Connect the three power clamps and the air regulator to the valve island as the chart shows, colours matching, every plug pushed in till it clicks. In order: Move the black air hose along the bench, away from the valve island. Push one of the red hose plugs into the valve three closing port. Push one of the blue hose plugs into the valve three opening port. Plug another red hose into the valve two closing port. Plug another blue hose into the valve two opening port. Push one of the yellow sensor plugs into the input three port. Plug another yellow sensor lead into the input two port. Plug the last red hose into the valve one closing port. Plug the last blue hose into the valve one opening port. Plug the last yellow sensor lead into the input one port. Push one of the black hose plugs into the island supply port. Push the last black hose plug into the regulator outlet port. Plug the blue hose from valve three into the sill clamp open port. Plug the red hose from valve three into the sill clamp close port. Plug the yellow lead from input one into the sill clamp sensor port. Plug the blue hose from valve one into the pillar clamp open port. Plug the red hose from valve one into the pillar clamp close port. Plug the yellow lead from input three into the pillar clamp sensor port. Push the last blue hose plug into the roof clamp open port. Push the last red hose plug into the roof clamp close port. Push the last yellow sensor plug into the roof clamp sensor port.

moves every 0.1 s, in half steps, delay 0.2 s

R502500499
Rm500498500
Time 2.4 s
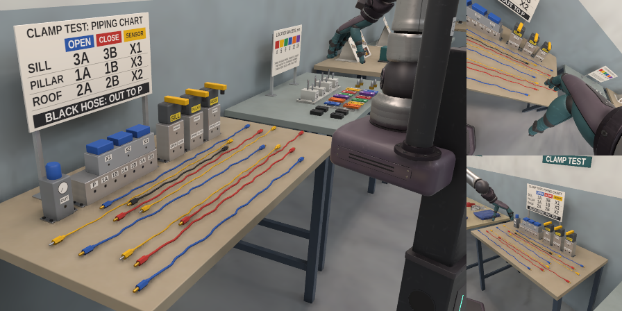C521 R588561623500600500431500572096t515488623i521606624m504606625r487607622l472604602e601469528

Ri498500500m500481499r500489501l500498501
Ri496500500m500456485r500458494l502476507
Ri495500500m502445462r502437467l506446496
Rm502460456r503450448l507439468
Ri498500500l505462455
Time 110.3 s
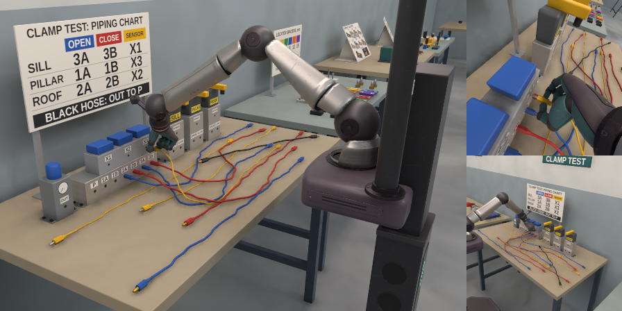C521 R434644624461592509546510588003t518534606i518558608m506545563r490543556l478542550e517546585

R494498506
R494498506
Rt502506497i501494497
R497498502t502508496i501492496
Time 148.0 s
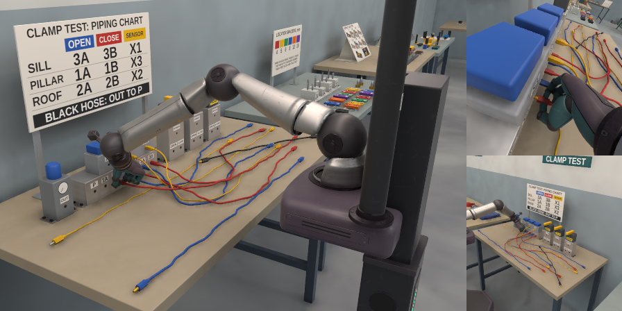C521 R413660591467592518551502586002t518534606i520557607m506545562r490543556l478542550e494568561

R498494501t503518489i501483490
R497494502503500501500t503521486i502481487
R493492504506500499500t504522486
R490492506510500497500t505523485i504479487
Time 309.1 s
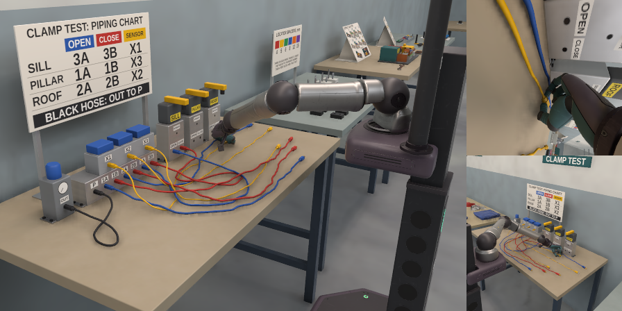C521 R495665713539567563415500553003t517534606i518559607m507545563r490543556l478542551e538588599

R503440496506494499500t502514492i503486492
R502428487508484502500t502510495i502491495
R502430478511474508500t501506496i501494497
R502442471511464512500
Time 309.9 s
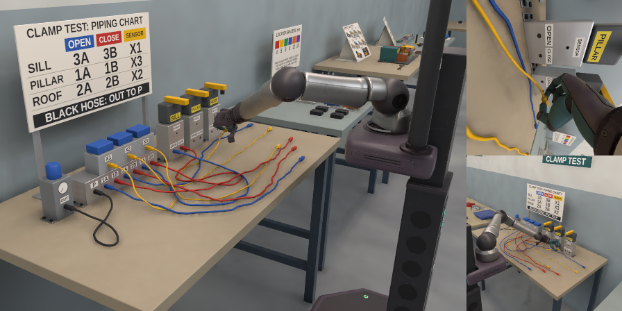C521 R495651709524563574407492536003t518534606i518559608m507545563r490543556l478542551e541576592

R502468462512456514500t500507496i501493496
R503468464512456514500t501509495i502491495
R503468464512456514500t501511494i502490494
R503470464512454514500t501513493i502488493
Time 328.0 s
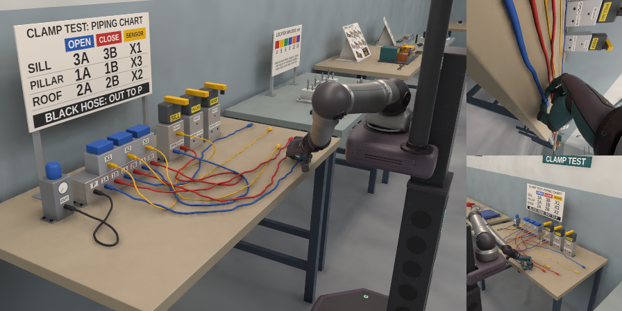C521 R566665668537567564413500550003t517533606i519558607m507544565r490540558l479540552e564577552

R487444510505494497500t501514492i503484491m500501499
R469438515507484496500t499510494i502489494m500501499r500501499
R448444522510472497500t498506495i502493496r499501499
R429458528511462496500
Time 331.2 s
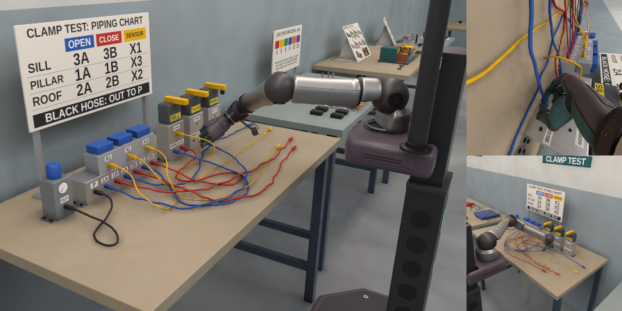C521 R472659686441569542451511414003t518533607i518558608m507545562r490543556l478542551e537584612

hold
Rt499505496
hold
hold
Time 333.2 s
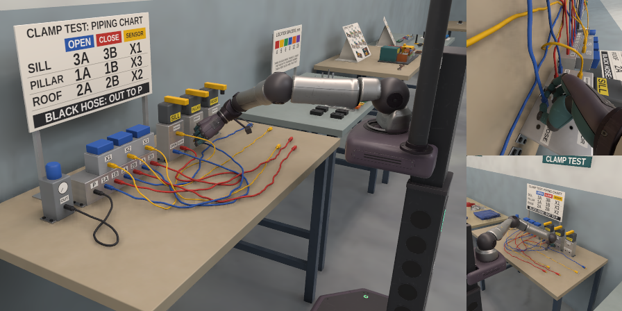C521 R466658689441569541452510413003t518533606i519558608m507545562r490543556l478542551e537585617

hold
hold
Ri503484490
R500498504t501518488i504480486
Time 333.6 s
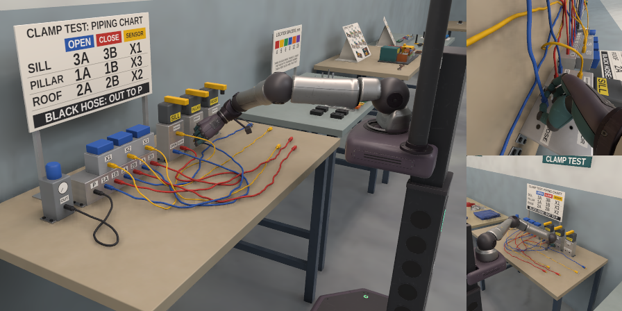C521 R466658689441569541452510413003t518533606i519558608m507545562r490544556l478542551e537585617

R497498506t501520487i504479485
R495496507497500502500i504478484
R491496509495500503500
R491496512492500507500t501520486
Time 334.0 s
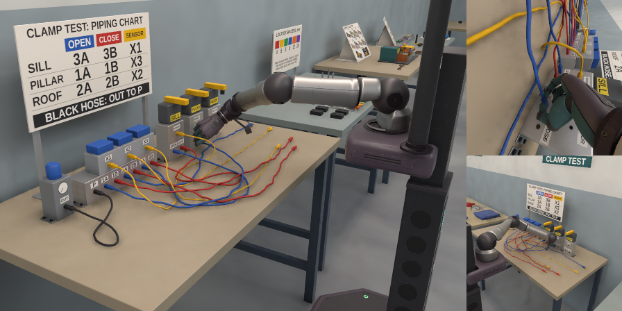C521 R466658689441569541452510413003t518533606i519558608m507545562r490544556l478542551e537585617

R491494512490500508500
R490494515490502510500
R488492516488502511500
R488494516488502511500
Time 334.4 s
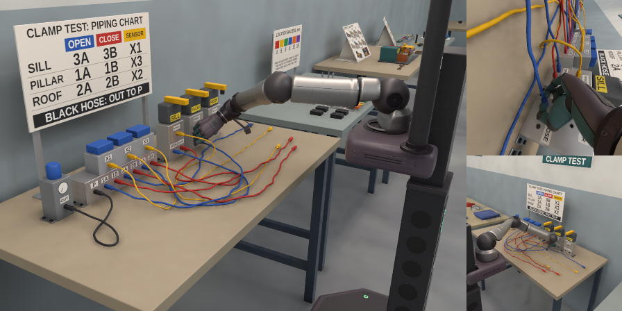C521 R465658689440570539452507413003t518534606i519558608m507545562r490544556l478542551e537585620

R490496515487500510500
R493498516487500510500
R495500512489500509500
R495500512490502508500
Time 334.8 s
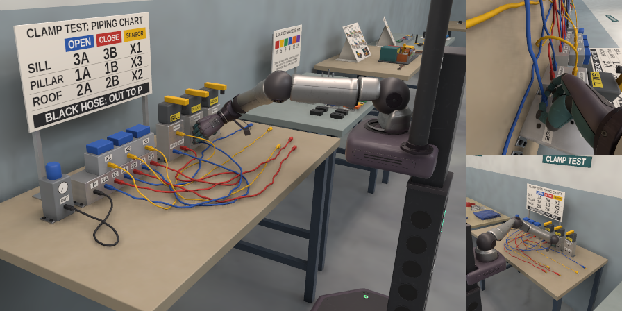C521 R464658690435569534451497413003t520534606i519558608m507545562r490544556l478542551e537585624

R496498514494502506500
R497498515
R498498517
Rt501520487
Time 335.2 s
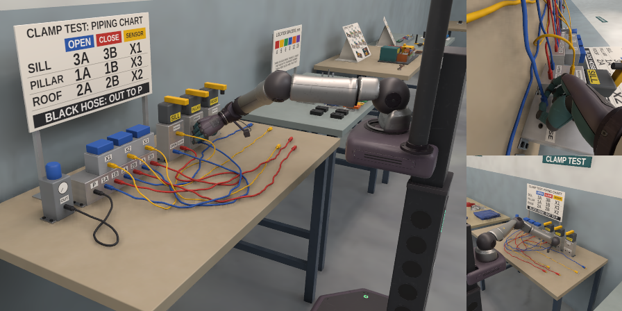C521 R463658690433568530452490413003t520534606i519559608m507545562r490544556l478542551e537586628

R498498517
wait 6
R501498513t500514494i502484491
R500498509500502500500t500503498i501496498e499510498
R500500504t499498500i499501500e499506498
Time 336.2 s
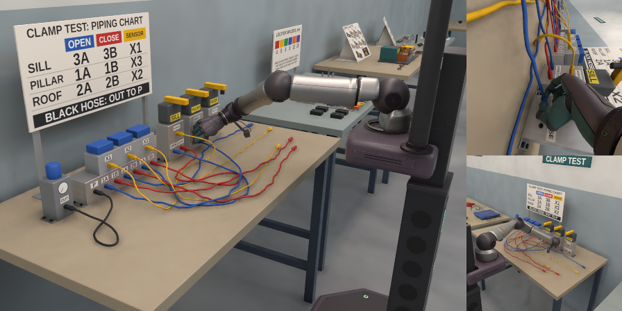C521 R463658691432567529452489413003t520534606i519559608m507545562r490544556l478542551e538586628

R502500499500500500500t499495501i498503500e499504498
Rt499493501i499506500m500500501r500499501l500500501
R503496498t499495500i499505499m500499505r500498503l500498504
R506490499t498498500m500499506r500496505l501497504
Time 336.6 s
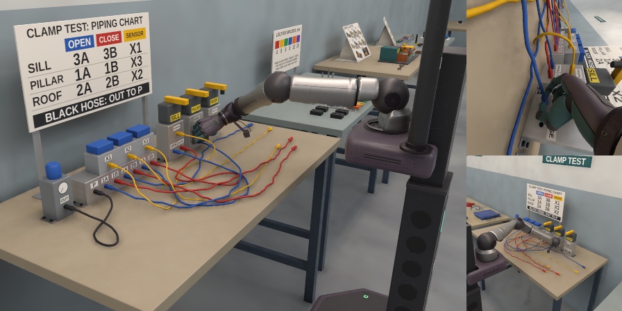C521 R463658691432567529452489413005t520533606i519561608m507545562r490544556l478542551e537586628

R508480498m500500506r500498506l500499505
R512466498i500499500m500500506r500500504l501499503
R517452497m500499505r500501503
R518446499m500499504r500500502l500500502
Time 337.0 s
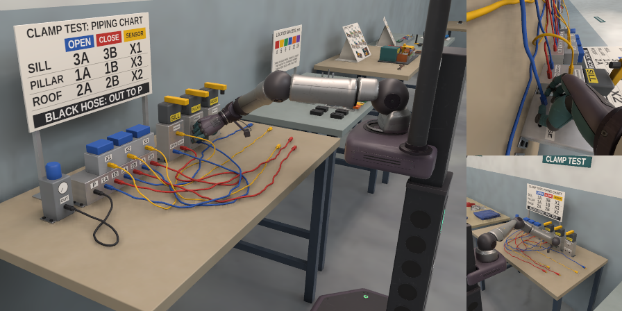C521 R464657691432567529452489413012t518529606i518566608m507544568r490540561l478539555e537585627

R518446499r500500502l500500502
R515458498r500500502
R511470499l501500501
R506482499
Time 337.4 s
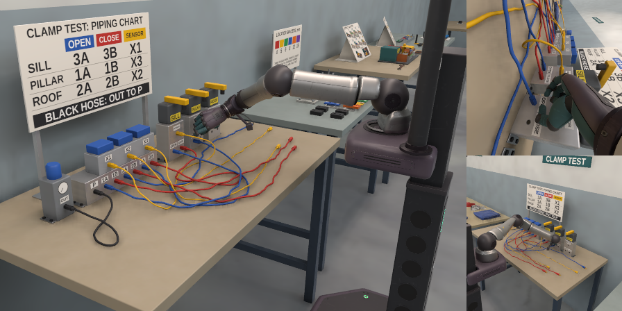C521 R466649690432567529452489413011t518529606i518565608m507544574r490540565l478539558e538580625

Rl500500501
hold
hold
hold
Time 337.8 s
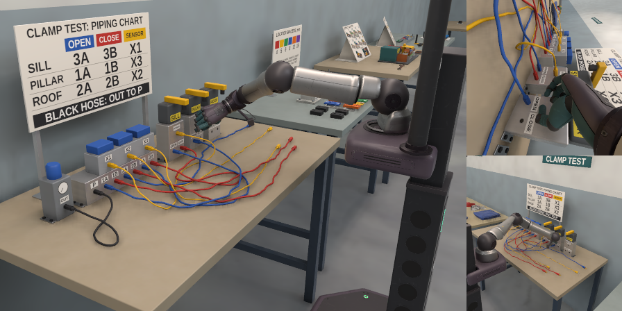C521 R467646690432567529452489413011t518529606i518565608m507544574r490541566l479539559e538577624

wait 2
R510496497t499499500i499501500e498502497
R523494492e498500488
R542488481
R564486476500504500500i500501500
R586484482499516498500
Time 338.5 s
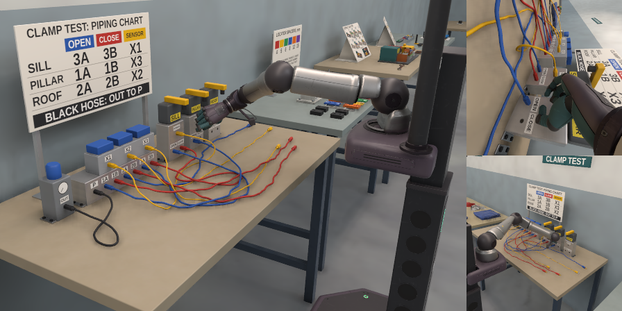C521 R469645689432567529452489413012t517528606i517566608m507544574r490541566l478539560e538577623

R602486494499528498500
R603490511501538497500e506470453
R597494526503544496500e506476458
R589498537502548495500e506482465
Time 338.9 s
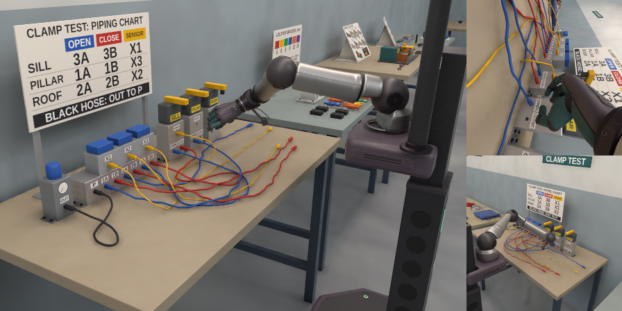C521 R482643687435568535444489418012t517528606i517566608m507544574r490541566l478539560e538572616

R587498541502548495500e506482469
R587498541503550496500
R587500541503550496500
R586500539503550496500
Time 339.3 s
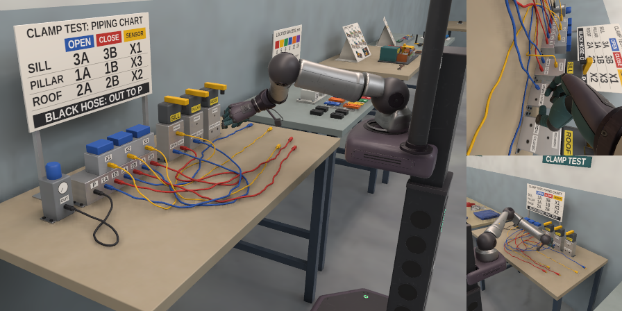C521 R497643693449569551424492435012t517528606i517566608m507544574r490541566l478539560e539568609

R586500539501548497500
R586498539503548496500e505492481
R587498541503550496500e504496479
R586498539502550495500e503498477
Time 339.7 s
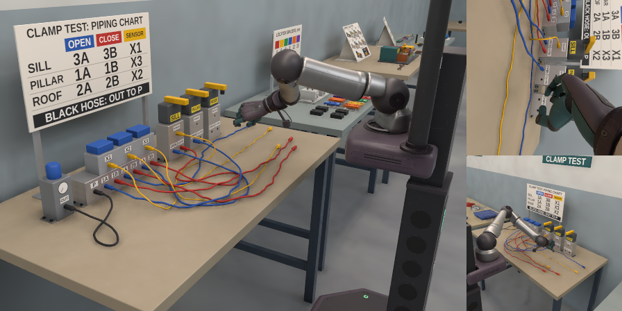C521 R512643700466569564409494459012t517528606i517566608m507544574r490541566l478539560e540565606

R586498539503550496500
R587500541503550496500
R587500541503550496500
R587500541503550496500
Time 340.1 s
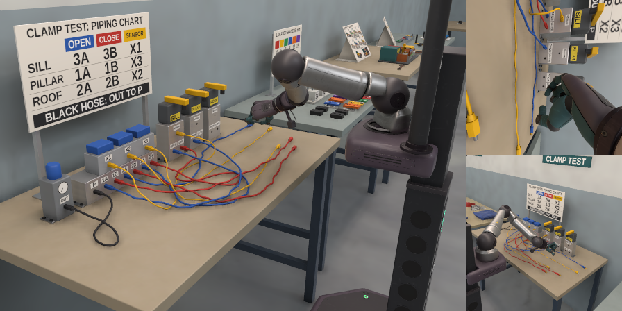C521 R526643707487569571401496485012t517528606i517566608m507544574r490541566l478539560e541565603

R587500541503548496500e500502496
R590504542503548496500e497510502
R592512542502546495500e493520513
R588530543503538496500
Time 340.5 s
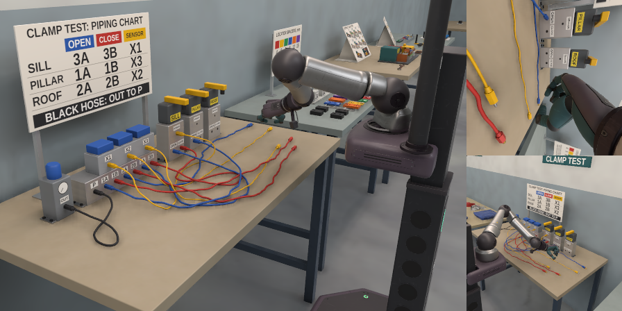C521 R541643714508568573401498513012t517528606i517566608m507544574r490541566l478539560e541564602

R580550538501528497500
R568560531
R552556524
R537544516
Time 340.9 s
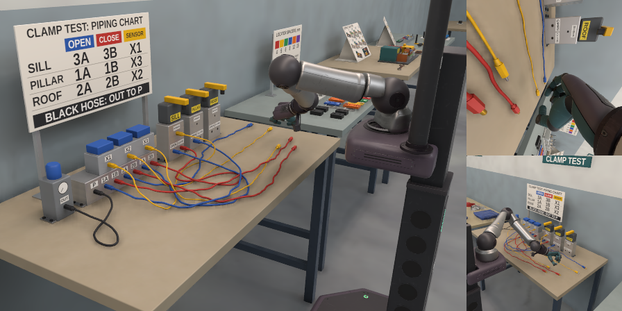C521 R555648720524567570406500533012t517528606i517566608m507544574r490541566l478539560e539569605

R525530511
R515516506
hold
hold
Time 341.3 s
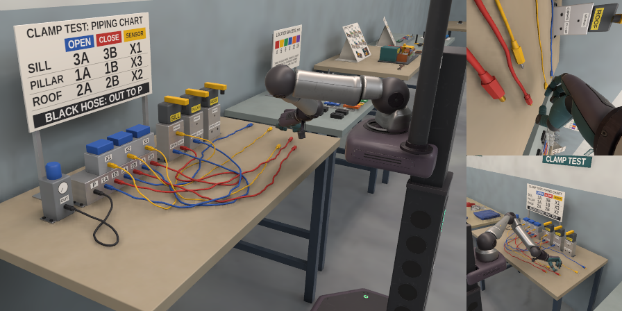C521 R561655723526567570406500535012t517528606i517566608m507544574r490541566l478539560e537578611

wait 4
R502506499
R502514499
R501528497500502500500
R500538496
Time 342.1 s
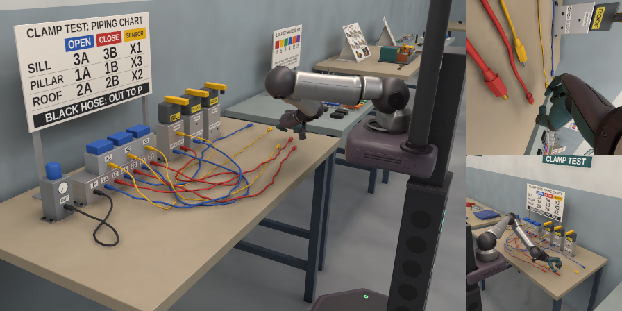C521 R562656723526567570406500535012t517528606i517566608m507544574r490541566l478539560e537579612

R500542496e499546494
R501540497
R502532499
R503522501
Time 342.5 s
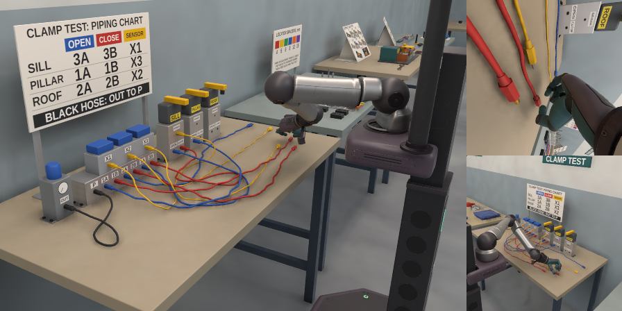C521 R561661723526567569406500535012t517528606i517566608m507544574r490541566l478539560e537584612

R503512501
hold
hold
Rt501504501i500495501
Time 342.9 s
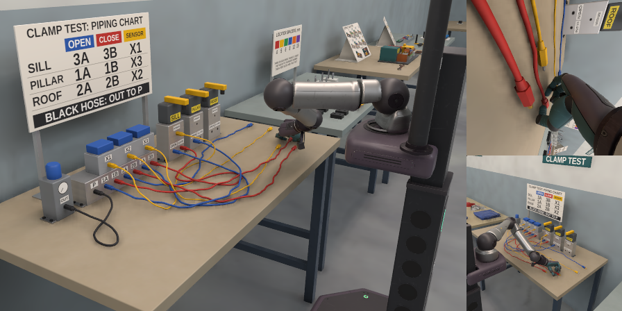C521 R561665722526567570407500536012t517528606i517566607m507544574r490541566l478539560e537589611

hold
Rt501504500
Ri501495500
Rt501502500i501494500
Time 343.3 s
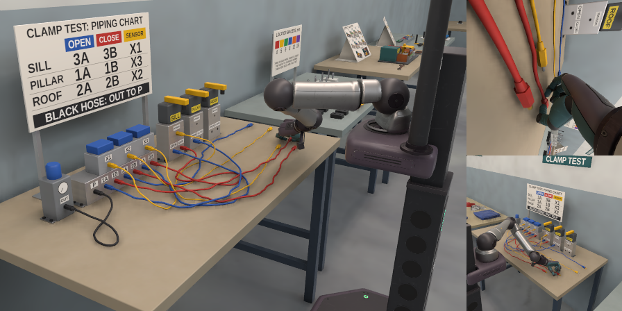C521 R561665722526567570407499535008t517531607i517564608m507544574r490541566l478539560e537588611

hold
Rt501497500i501494500
Rt500498500i500499499
Rt501507497i502493496m500500499r500500499l501500499
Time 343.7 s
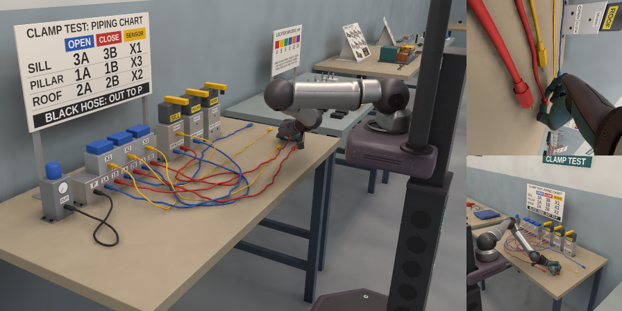C521 R561665722526567570407499535005t517533606i518561608m507544574r490541566l478539560e537588611

Rt502515493i503486492m500500497r500500497l501500497
Rt503519490i504482489
Rm500500497r500500497l501500497
Rt502518490m500500497r500500497l501500497
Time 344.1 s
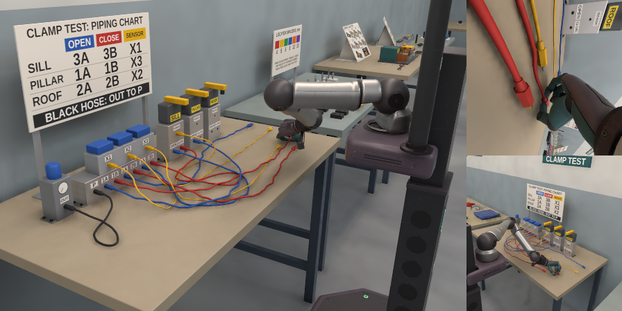C521 R561665723526567570407499536003t518534606i520559607m507544572r490541564l479539558e537588611

Ri504482489m500500497
Rm500500497r500500497l500500498
Rm500500497l500500498
Rm500500497r500500497
R504502500
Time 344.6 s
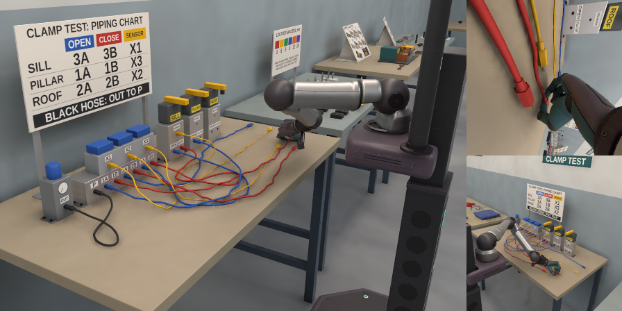C521 R561665722526567570407499536002t517534606i518559607m507544568r491540560l479539554e537588611

R504492500502500499500t503516491i504483490m500500497r499501498l500501499
R503474501
R498452501505498497500m500501498l500501499
R483436503506490499500t500512493i502487493r500501499l500501499
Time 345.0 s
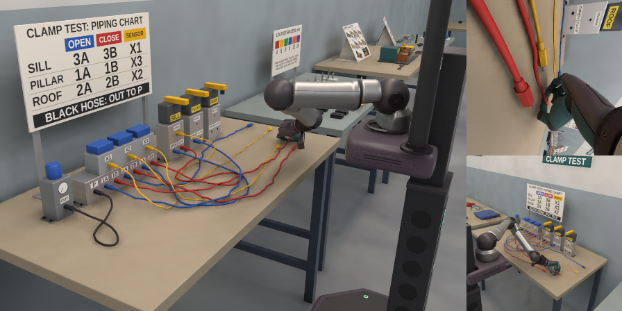C521 R561665722526567569407500535002t517534606i518559608m507544565r490540558l479539553e537588611

R461438504509476500500t499508495i502492496m500501499r500501498
R441448505511466499500t499506496i502493497r500501499l500501499e500494488
R429462505511458499500r500501499l500501499e499514494
R423472506511454499500i501493496
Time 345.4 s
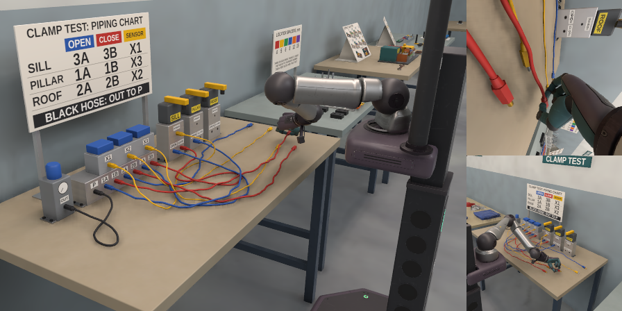C521 R558657723523564573405499531003t519534607i518558608m507545562r490542556l478541551e537583609

R421478505510454501500t500508495i500491495r500501500
R421480505510452501500t500510495i501490494
R421482505510452501500t500512493i502488493m500500501
R421482505512452500500t501513492i503487492
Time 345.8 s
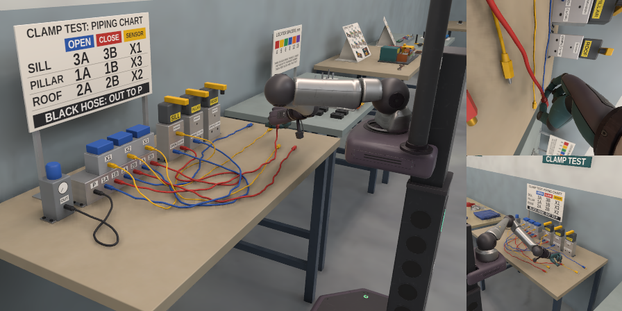C521 R545651724505560580400499507003t518534606i518558608m507545562r490543556l478542550e537585609

R419480506512454500500t501515491i503485491e498522529
R421480505512454500500i503485490e501522534
R420482504510452501500e500524532
R421486494507452501500t501514492i502486491
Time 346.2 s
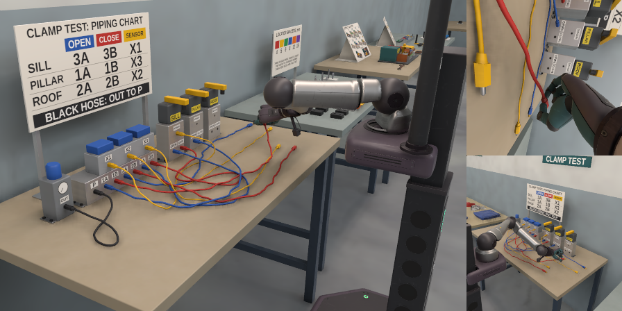C521 R531648725483554582402500480003t518534606i518558608m507545563r490543556l478542550e536588613

R419494479501452497500t502515491i502485490
R419502458497452495500t501511494i501488493m500500499
R419510442491454491500t500507496i501493496r500501499
R421516427490454490500t500506496e500506491
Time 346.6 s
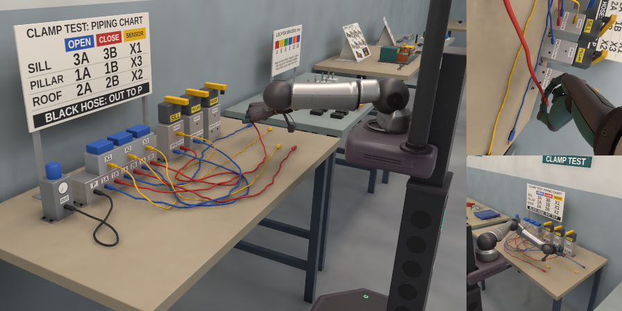C521 R516646724462551577411502455003t518534606i519558608m507545563r490543556l478542550e537591618

R422518422487454489500e501512493
R422520422486456487500
R420522423486456487500
R420528430487460489500
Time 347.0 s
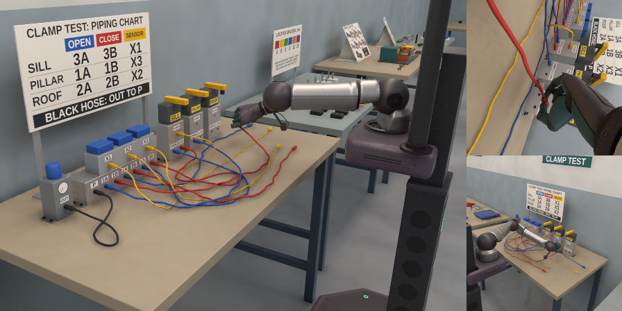C521 R502648713447557562426503433003t518534606i519558608m507545562r490544555l478542550e537592617

R418532440488464491500
R424534458491474491500t500506497r499500500e501520518
R433532474493482492500e501522522
R447528486496490493500t500508496i501491495m500500501e502520515
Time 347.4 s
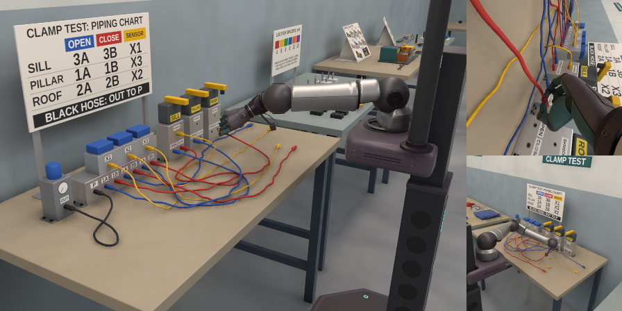C521 R488653700439565544443503418003t518534606i519559608m507545562r490544555l478542550e537593617

R462518494498494497500t500506497i501493496e502514515
R480512497
hold
hold
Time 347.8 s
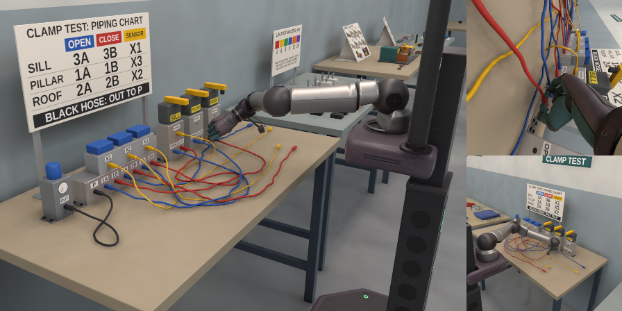C521 R478658696438569537450502413003t517534606i518558608m507545563r489544555l478542550e537596620

hold
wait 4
R499496503497500499500
R496494505496498497500
R489494509
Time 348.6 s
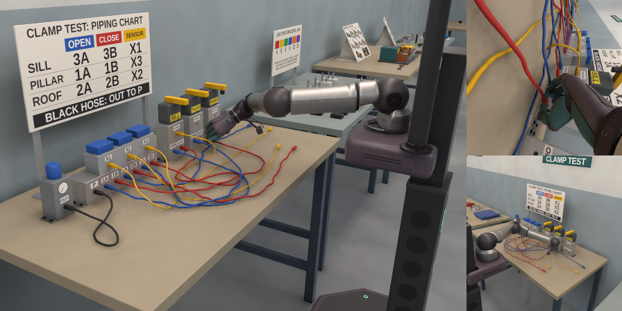C521 R477659696438569537451502413003t517534606i518558608m507545563r489544555l478542550e537597620

R485494511498498497500
R484494511
R485496511499500498500
R489498509
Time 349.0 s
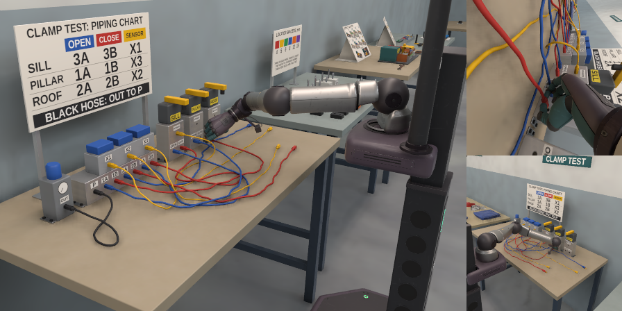C521 R475659697438570535452501413003t517534606i518558608m507545563r489544555l478542550e537596623

R490498508
R492498507
R494498506
Rt501507496i502492496
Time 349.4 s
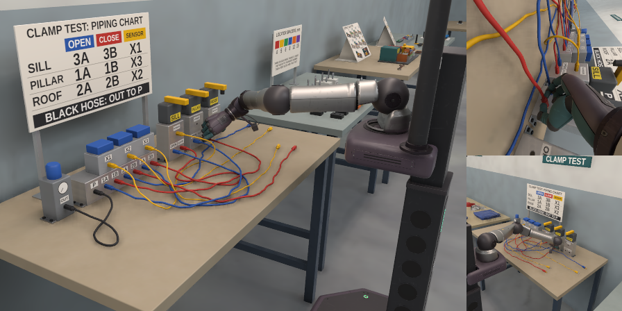C521 R472658699439571535452501412003t517534606i518558608m507545563r489544555l478542550e537596625

Rt501509495i502491495
Rt500511494i502489494
Rt500512494i502488493
Rt500514493i502486492
